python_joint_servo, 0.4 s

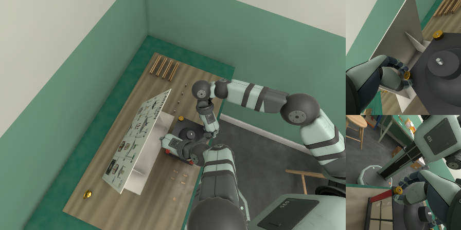R joints 113 -7 26 56 -27 -97 -124, 468 -20 194, -7 0 -100, -100 6 7, 26, tips 12 20 105, 20 58 105, 5 58 105, -8 34 55. L joints 139 6 38 120 56 9 36, 497 153 193, 6 3 -100, -90 -44 -7, 25, tips 13 -20 104, 20 -58 106, 5 -58 105, -8 -34 55. Torso joints 726. Base. Camera 388 274 880, 28 -27 -92, -53 -85 8
right.servo_j([1.977, -0.127, 0.454, 0.979, -0.478, -1.698, -2.161])
right.gripper.move(0.026)
right.move_thumb(0.012, 0.020, 0.105)
right.move_index(0.020, 0.058, 0.105)
right.move_middle(0.005, 0.058, 0.105)
right.move_ring(-0.008, 0.034, 0.055)
left.servo_j([2.420, 0.110, 0.662, 2.100, 0.980, 0.159, 0.634])
left.gripper.move(0.025)
left.move_thumb(0.013, -0.020, 0.104)
left.move_index(0.020, -0.058, 0.106)
left.move_middle(0.005, -0.058, 0.105)
left.move_ring(-0.008, -0.034, 0.055)
torso.move(0.726)
base.move(0.000, 0.000, 0.000)

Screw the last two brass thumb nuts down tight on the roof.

right.servo_j([1.983, -0.112, 0.460, 1.004, -0.465, -1.667, -2.137])
right.gripper.move(0.015)
right.move_thumb(0.012, 0.026, 0.105)
right.move_index(0.020, 0.054, 0.105)
right.move_middle(0.005, 0.053, 0.105)
left.servo_j([2.425, 0.133, 0.654, 2.117, 0.956, 0.187, 0.587])
left.gripper.move(0.016)
left.move_thumb(0.013, -0.025, 0.104)
left.move_index(0.020, -0.051, 0.106)
left.move_middle(0.005, -0.053, 0.105)
left.move_ring(-0.008, -0.033, 0.055)
